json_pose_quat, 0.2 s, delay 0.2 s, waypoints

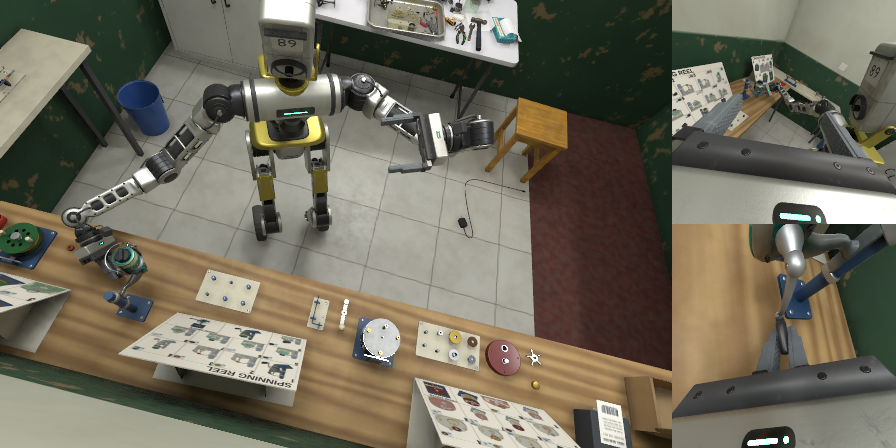R 419 -627 41, 76 32 -57, 65 -31 69, 12. L 414 166 546, -11 -98 -15, -98 8 19, 110. Base. Camera 872 -132 1161, -41 19 -89, 22 97 11
{"right": {"position": [0.419, -0.627, 0.041], "rotation": [0.137, 0.678, 0.570, 0.444], "gripper": 0.012}, "left": {"position": [0.414, 0.166, 0.546], "rotation": [0.525, 0.557, -0.516, 0.384], "gripper": 0.110}, "base": [0.000, 0.000, 0.000]}

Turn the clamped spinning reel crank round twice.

{"right": {"position": [0.420, -0.625, 0.039], "rotation": [0.137, 0.679, 0.571, 0.442], "gripper": 0.030}, "left": {"position": [0.414, 0.167, 0.546]}}
